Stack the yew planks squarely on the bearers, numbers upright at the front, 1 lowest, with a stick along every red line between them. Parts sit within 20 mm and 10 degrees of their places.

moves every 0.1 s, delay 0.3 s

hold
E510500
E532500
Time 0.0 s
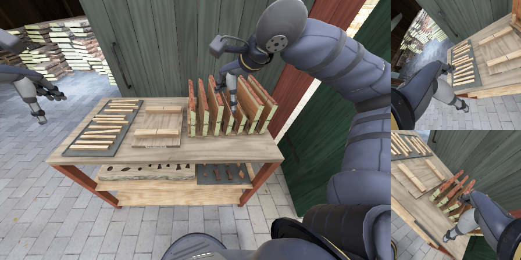C544 R524555345500600500472500596096t515488623i521606624m504606625r487607622l472604602e605538313 L397552330500600500528500404096t515512623i521394624m504394625r487393622l472396602e366548250 E483545

E556500
E566500
E553500
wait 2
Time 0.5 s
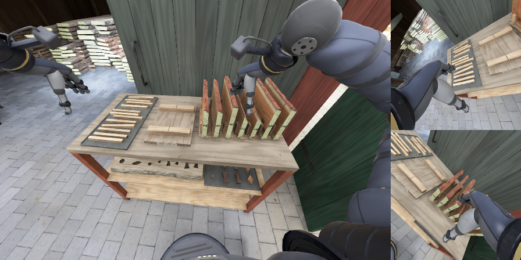C544 R544555339500600500490500599096t515488623i521606624m504606625r487607622l472604602e619538292 L416552347500600500510500401096t515512623i521394624m504394625r487393622l472396602e372548274 E494545

hold
hold
hold
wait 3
R498502499499499501500
R494504498498498503500
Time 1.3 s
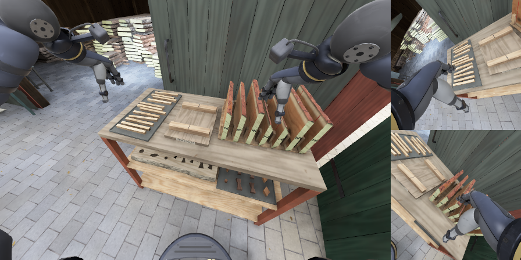C544 R555555333500600500501500600096t515488623i521606624m504606625r487607622l472604602e624538279 L429552355500600500499500400096t515512623i521394624m504394625r487393622l472396602e377548287 E500545

R490506497497497505500
R487508496496496507500e502500497
R484509494494495509500e502498496
R481510492493494511500e502501497
R477510490492494514500e502505498
R474510488491495516500e503503496
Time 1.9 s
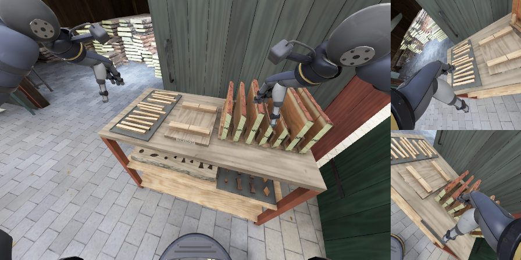C544 R550558331492599494495505600096t515488623i521606624m504606625r487607622l472604602e625538278 L429553355500600500499500400096t515512623i521394624m504394625r487393622l472396602e377548287 E500545

R472508487489495519500e503504496
R470504485488496521500e503504496
R470501485487498524500e503505495
R469496486485500527500e504505494
R470489489483503529500e504504494
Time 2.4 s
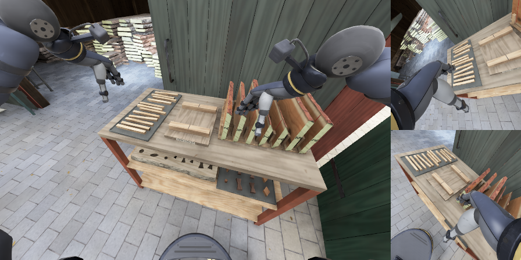C544 R535563324464590475481519596096t515488623i521606624m504606625r487607622l472604602e626540277 L429553355500600500499500400096t515512623i521394624m504394625r487393622l472396602e377548287 E500545

R471482493480507531500e504506495
R474475499476511534500e502505496
R479469508471515536500e503506496
R486463518465519538500e502505497
R494460529458523539500
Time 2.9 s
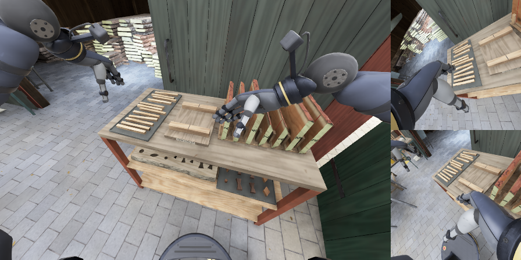C544 R517555318424548456471536589096t515488623i521606624m504606625r487607622l472604602e628542275 L429552355500600500499500400096t515512623i521394624m504394625r487393622l472396602e377548287 E500545

R503461540451524540500
R511467546448523541500
R517477547447520539500
R522487545447517538500
R524496543449515538500
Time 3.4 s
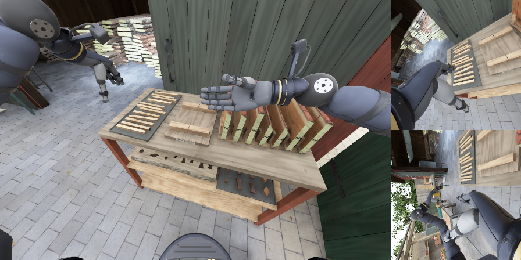C544 R513532334410458492462572558096t515488623i521606624m504606625r487607622l472604602e628546275 L429552355500600500499500400096t515512623i521394624m504394625r487393622l472396602e377548287 E500545

R525505541450513539500
R525513538451512539500e498510505
R526521533453512539500e498507505
R525526528454513540500e498506504
R525531524455514540500e498506504
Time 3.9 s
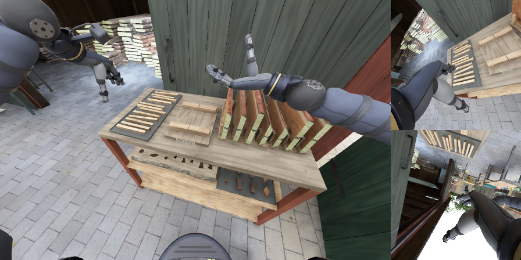C544 R527528361463441571418558505096t515488623i521606624m504606625r487607622l472604602e627550277 L429553355500600500499500400096t515512623i521394624m504394625r487393622l472396602e377548287 E500545

R525534519457516540500e497506504
R527536515459518540500e500505501
R531537510460521539500
R536537504461524538500
R540533498463527535500
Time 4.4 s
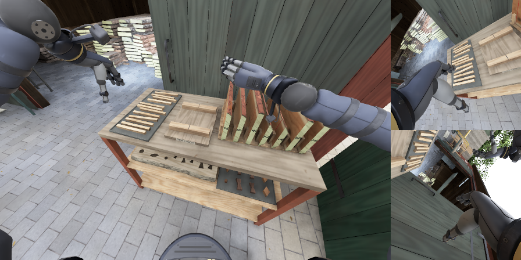C544 R543547376510509599401487511096t515488623i521606624m504606625r487607622l472604602e626553279 L429553355500600500499500400096t515512623i521394624m504394625r487393622l472396602e377548287 E500545

R542527492467528530500
R542520488472527525500
R542514484475525520500
R540509480478522516500
R536504478481519513500
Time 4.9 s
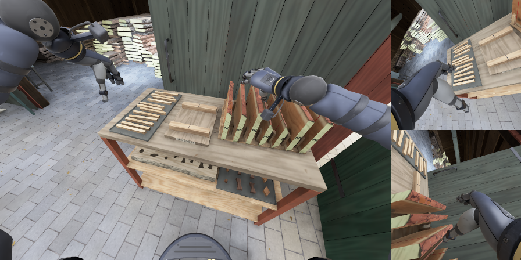C544 R564567374519578560443459572096t515488623i521606624m504606625r487607622l472604602e628553275 L429552355500600500499500400096t515512623i521394624m504394625r487393622l472396602e377548287 E500545

R532501477483517511500
R528499478485514509500
R523498479487511507500
R519497481489509506500
R515496483491507505500
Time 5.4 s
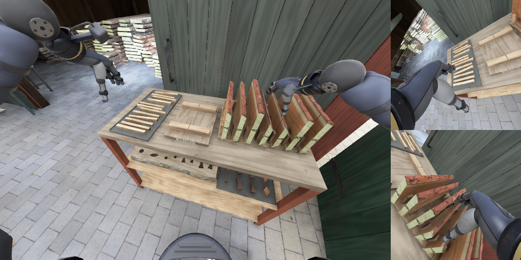C544 R584571361510598520485482597096t515488623i521606624m504606625r487607622l472604602e632551267 L429552355500600500499500400096t515512623i521394624m504394625r487393622l472396602e377548287 E500545

R511497486493505504500
R507498490495503503500
R504498495497502501500
R502499498
hold
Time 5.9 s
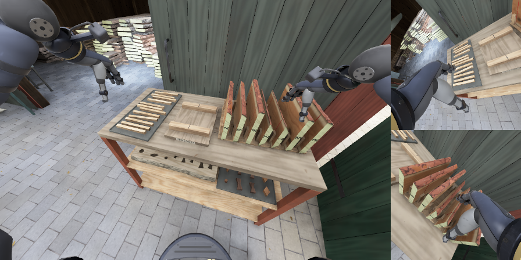C544 R592570351501600502500498600096t515488623i521606624m504606625r487607622l472604602e634550262 L429552355500600500499500400096t515512623i521394624m504394625r487393622l472396602e377548287 E500545

hold
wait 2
Li501500500r500516501l500505502
Li502500500m501500500r500543492l502529507
Lm502500500r502563465l506558492
Li502500500r503549448l507559464
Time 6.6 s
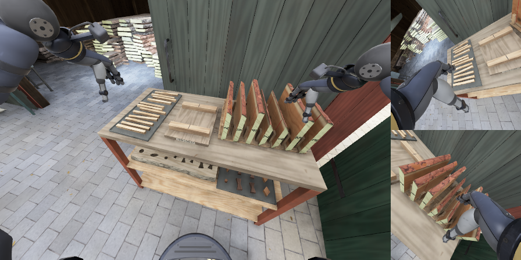C544 R593570350500600500501500600096t515488623i521606624m504606625r487607622l472604602e634550262 L429552355500600500499500400096t515512623i521394624m504394625r488396622l472397603e377548287 E500545

Lr502524457l505535455
Lr501504479
Ll500499486
Lr500500498
R500496500e500497500 L500496500r500499496l500500496e499495499
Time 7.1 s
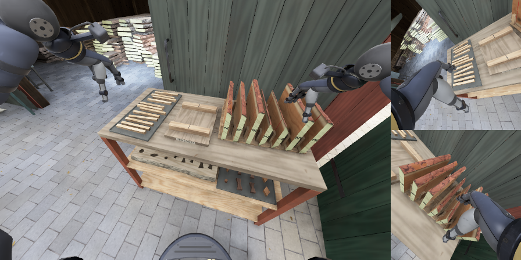C544 R593570350500600500501500600096t515488623i521606624m504606625r487607622l472604602e634550262 L429552355500600500499500400096t515512623i524395624m506394625r490461571l478462566e377548287 E500545

R500489500e500490500 L500489500l500500498e500488500
R500482500e500482500 L500482499r500500498e500482500
R500476499e500478501 L500477499r500500499e501479501
R500474499e499478501 L500474499e501476502
R500475500e500478501 L500474500e501476501
